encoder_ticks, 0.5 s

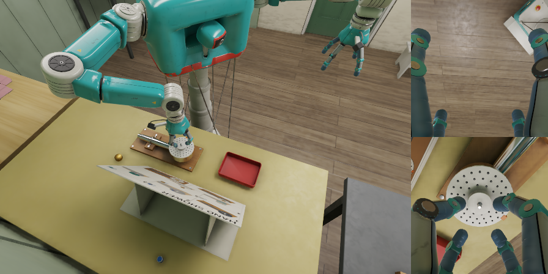R joints 75 65 -88 121 81 -71 -51, 377 -250 118, 1 -1 -100, -55 83 -1, 46, tips 0 -30 124, 29 0 123, 0 30 123, -30 0 123. L joints 76 70 -52 96 -83 106 -47, 467 345 326, 0 0 -100, 0 -100 0, 126, tips 0 73 123, 73 0 123, 0 -73 123, -73 0 123. Torso joints 539. Base. Camera 860 -362 792, -54 24 -81, 44 90 -2
2905,2791,1051,3427,2975,1236,1467,46,0,-30,124,29,0,123,0,30,123,-30,0,123,2909,2846,1461,3135,1104,3253,1515,126,0,73,123,73,0,123,0,-73,123,-73,0,123,539,0,0,2048

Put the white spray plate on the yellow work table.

2861,2764,1030,3396,2922,1267,1468,36,0,-24,123,24,0,123,0,25,123,-25,0,123,2909,2846,1461,3135,1104,3253,1515,126,0,73,123,73,0,123,0,-73,123,-73,0,123,539,0,0,2048
